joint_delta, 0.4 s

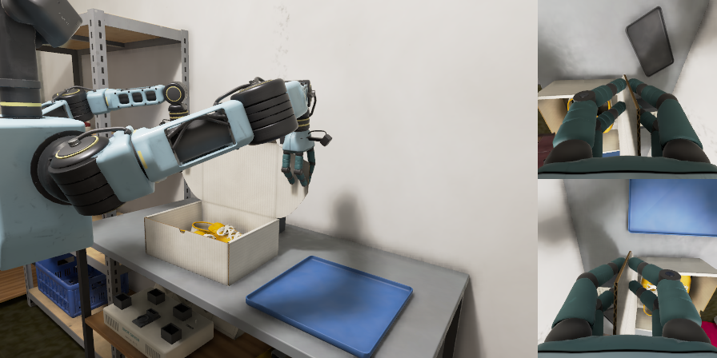R joints 117 36 -108 70 107 -87 -154, 597 -239 237, 17 2 -99, -98 -9 -17, 0, tips 19 -8 132, 19 9 132, -19 9 132, -19 -8 132. L joints 113 38 -97 86 100 -93 -124, 547 185 236, 16 2 -99, 98 15 16, 0, tips 18 8 132, 19 -9 132, -19 -9 132, -19 8 132. Torso joints 607. Base. Camera -147 -751 426, 75 62 -21, 64 -76 3

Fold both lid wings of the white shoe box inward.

R512499491522512464669499t500513492i500481490m500481489r500518490 L503490500506527465669499t500486493i500519490m500520489r500482490 B500500500
